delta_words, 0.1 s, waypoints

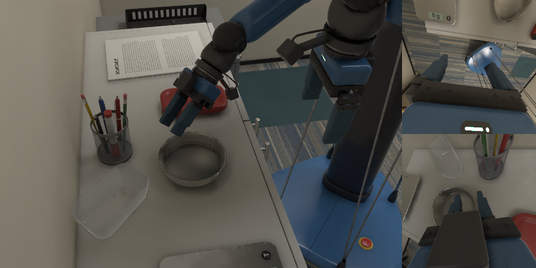R -59 623 669, -56 66 -50, -56 15 81, 38. L 197 440 502, -4 100 1, -13 -2 99, 94. Camera 707, 0 70 72, 100 -1 0

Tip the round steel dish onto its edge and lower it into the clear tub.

R right 2 down 27 away 5 tipnear 4 ccw 1 tipright 4 L right 0
